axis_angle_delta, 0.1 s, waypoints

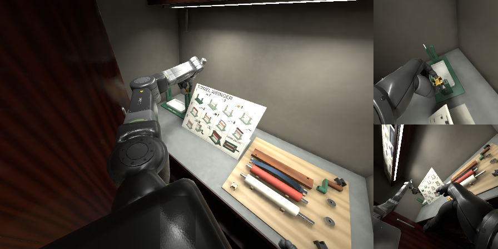R 197 -20 182, -28 96 6, 96 27 3, 96, tips 15 -12 123, 21 106 124, 4 106 125, -13 107 122, -28 104 102. L 393 781 206, 26 11 -96, 38 -93 0, 8, tips 17 -30 124, 16 -60 126, 6 -45 63, -10 -43 56, -22 -42 51. Base. Head 63 41. Camera 27 78 588, 34 67 -66, 89 -45 0

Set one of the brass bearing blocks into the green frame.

right position: 0.0 0.0 0.0; rotation: 0.93 0.37 0.04 0.1
left position: 0.0 -0.1 -0.7; rotation: 0.19 0.34 -0.92 0.1; gripper: 0.0; thumb: 0.2 -2.1 -0.7; index: 0.3 1.9 -0.8; middle: 0.0 0.1 0.1; ring: 0.0 0.1 0.0; little: 0.1 0.1 0.1
base: 0.0 0.0 0.0
head: -0.6 0.0
